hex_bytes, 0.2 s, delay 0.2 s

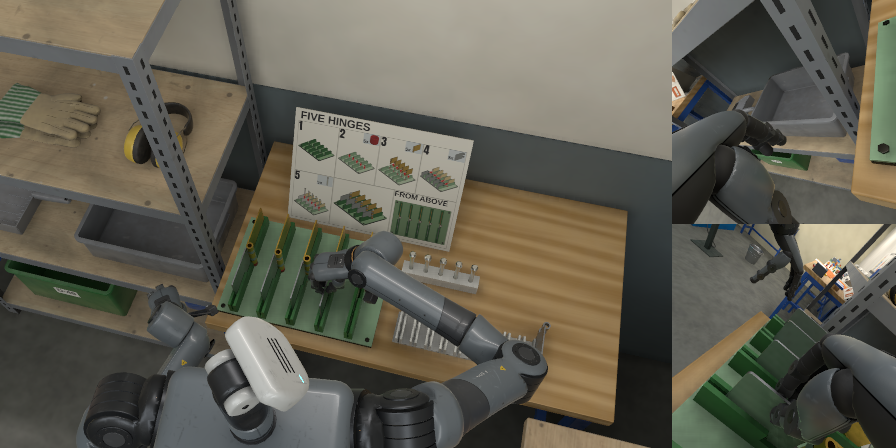R -67 1443 673, -8 100 2, -98 -9 19, 0, tips 17 41 123, 24 55 124, 6 54 125, -14 42 56. L -409 1481 626, 0 100 0, 48 0 -88, 96, tips 17 13 122, 29 -106 123, 6 -107 125, -18 -107 121. Base. Camera 1537, -3 86 50, 100 3 0

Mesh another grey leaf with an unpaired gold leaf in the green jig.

8067FE80C800800800FFF7D86E388280D8B9859800895855800800800800800800800800800000800800800800800800800800800800800800800800800
